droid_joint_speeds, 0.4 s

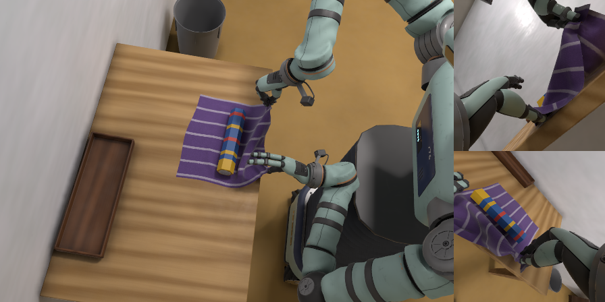R joints 113 65 -98 131 -139 84 -104, 462 -131 849, -18 1 -98, 98 -7 -18, 0, tips 13 34 105, 19 43 106, 3 38 105. L joints 52 26 -84 119 -7 -136 137, 451 32 793, 84 7 -54, -54 -5 -84, 81, tips 17 -14 108, 20 -110 91, 2 -111 100. Torso joints 142. Base. Camera 567 430 1762, -2 -40 -91, -98 -15 9

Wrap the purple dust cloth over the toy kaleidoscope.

[0.00, 0.00, 0.00, 0.00, 0.00, 0.00, 0.00, 1.00, 0.000, 0.000, 0.000, 0.000, 0.000, 0.000, 0.000, 0.000, 0.000, 0.00, 0.00, 0.00, 0.00, 0.00, 0.00, 0.00, 0.15, -0.006, -0.015, 0.000, 0.005, 0.026, 0.015, -0.001, 0.028, 0.011, 0.000, 0.000, 0.000, 0.000]
